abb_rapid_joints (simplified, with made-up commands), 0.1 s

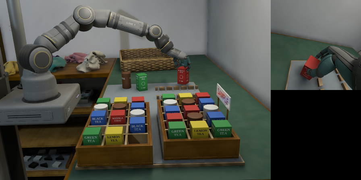R joints -47 54 -39 67 10 31 66, 660 222 100, 21 31 -93, 82 -57 0, 24, tips 13 14 104, 13 64 105, 6 37 55. Torso joints 495. Base. Camera 477 -1046 415, -3 95 -31, 100 2 -4
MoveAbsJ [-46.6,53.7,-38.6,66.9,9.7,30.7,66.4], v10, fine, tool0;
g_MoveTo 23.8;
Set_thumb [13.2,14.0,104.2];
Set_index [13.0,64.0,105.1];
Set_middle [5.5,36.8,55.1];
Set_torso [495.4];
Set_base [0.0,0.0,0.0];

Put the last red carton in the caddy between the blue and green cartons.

MoveAbsJ [-45.8,42.8,-36.9,79.5,8.5,25.8,58.4], v600, fine, tool0;
g_MoveTo 8.9;
Set_thumb [13.8,21.1,103.5];
Set_index [13.5,57.5,104.4];
Set_middle [5.5,36.8,55.9];
Set_base [0.0,0.1,0.0];
